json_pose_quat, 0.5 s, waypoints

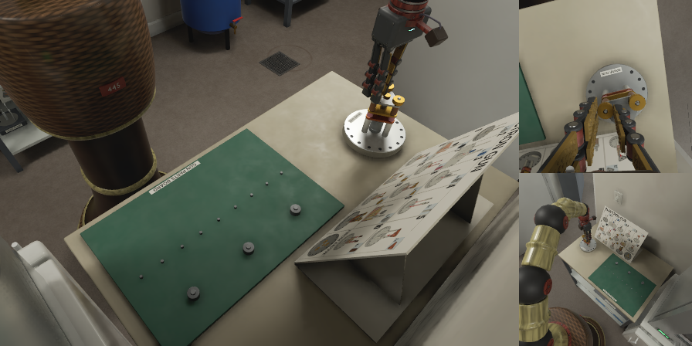R 642 404 154, 0 0 -100, 17 99 0, 23. Base. Camera 935 -236 666, -45 44 -78, 68 73 2
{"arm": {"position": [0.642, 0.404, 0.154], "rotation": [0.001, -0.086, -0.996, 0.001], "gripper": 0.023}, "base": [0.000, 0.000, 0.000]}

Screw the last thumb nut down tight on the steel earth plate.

{"arm": {"position": [0.642, 0.405, 0.153], "rotation": [0.001, -0.600, -0.800, 0.002], "gripper": 0.019}}
